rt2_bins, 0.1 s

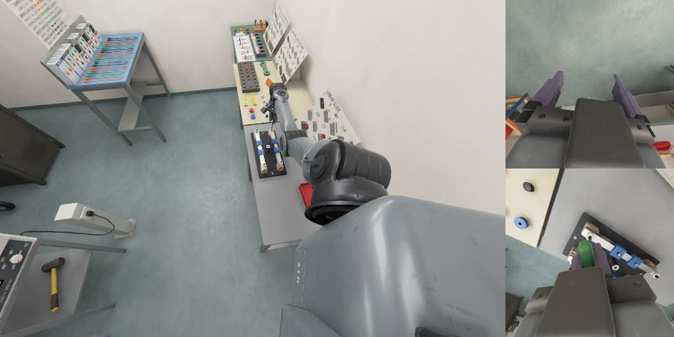R 219 -842 1008, 0 -5 -100, -89 45 -2, 20. L 579 276 1051, 0 0 -100, 0 -100 0, 94. Base. Head -77 60. Camera 174 -64 1754, 11 -48 -87, -98 -22 0

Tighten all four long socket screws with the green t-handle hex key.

0 133 133 130 128 128 144 225 128 128 128 128 128 128 0 128 128 128 128 128
